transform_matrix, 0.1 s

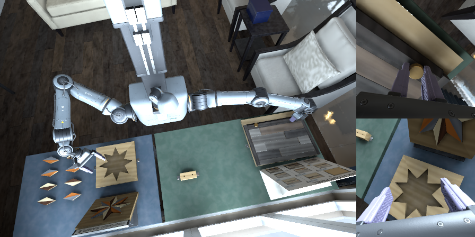R 293 -436 218, 35 45 -82, 56 -80 -20, 94. L 170 932 55, 1 7 -100, -46 89 6, 26. Base. Camera 582 48 1331, -41 4 -91, 17 98 -4
right matrix: 0.749 0.562 0.351 0.293 0.388 -0.802 0.454 -0.436 0.537 -0.204 -0.819 0.218; gripper: 0.094
left matrix: -0.889 -0.458 0.013 0.170 -0.456 0.887 0.069 0.932 -0.043 0.055 -0.998 0.055; gripper: 0.026
base: 0.000 0.000 0.000

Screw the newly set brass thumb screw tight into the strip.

right matrix: 0.749 0.562 0.352 0.293 0.388 -0.802 0.454 -0.436 0.537 -0.204 -0.819 0.219
left matrix: -0.983 -0.182 0.013 0.170 -0.181 0.981 0.068 0.932 -0.025 0.064 -0.998 0.055; gripper: 0.000
